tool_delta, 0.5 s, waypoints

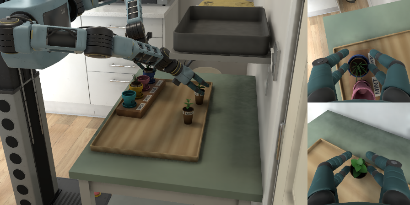R 182 627 1398, 73 64 23, 30 -1 -95, 27, tips 19 -21 131, 19 22 131, -19 27 132, -19 -27 132. L -31 597 1582, 24 85 47, 89 0 -45, 42, tips 18 30 131, 19 -28 131, -19 -30 131, -19 30 131. Base. Camera 712, -1 45 90, 100 2 0

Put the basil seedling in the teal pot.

R506501495500500500501t500498499i500499499m500493498r500507498 L533500448500500500509t500503500i500495500m500496500r500505500 B500500500
